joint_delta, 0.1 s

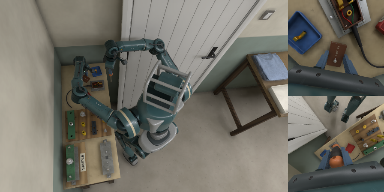R joints 121 -5 -83 68 -61 104 -143, 381 100 303, -1 1 -100, -68 74 1, 33. L joints 96 26 -112 59 105 -77 54, 598 212 19, 0 0 -100, -39 92 0, 45. Torso joints 341. Base. Camera -208 466 1307, 29 -38 -88, -59 -79 15

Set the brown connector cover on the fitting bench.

R500500500499500500500467 L499500500500500501500513 B500500500
